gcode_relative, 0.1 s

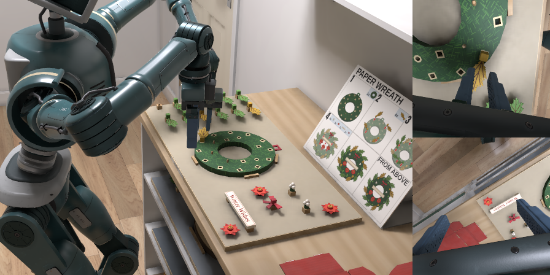R 363 -235 1150, 0 0 -100, 0 100 0, 110. L 390 211 913, -1 -1 -100, -100 3 1, 22. Base. Camera 373 -1370 1778, 2 87 -50, 100 0 3

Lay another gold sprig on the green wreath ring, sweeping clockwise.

T2 G91 G1 X-0.8 Y25.0 Z0.0 A0.4 B0.0 C3.0 S22.1
